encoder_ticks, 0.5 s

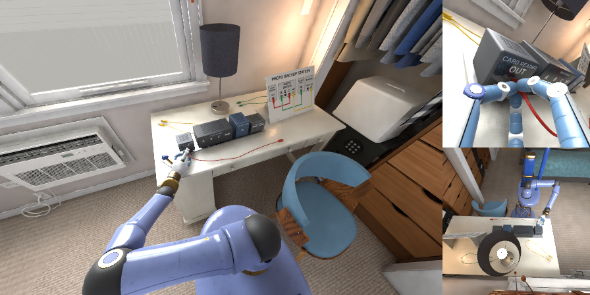R joints -90 76 -55 117 -75 35 -102, 553 136 47, 86 -50 -4, -50 -86 4, 1, tips 0 -6 141, 9 4 142, -9 4 142. Torso joints 408. Base. Camera 13 126 655, 63 -22 -75, -33 -95 0
1019,2913,1421,3384,1190,2451,891,1,0,-6,141,9,4,142,-9,4,142,408,0,0,2048

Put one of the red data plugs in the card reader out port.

1022,2923,1413,3378,1195,2440,888,1,0,-3,139,-12,-2,128,12,-2,128,408,0,0,2048
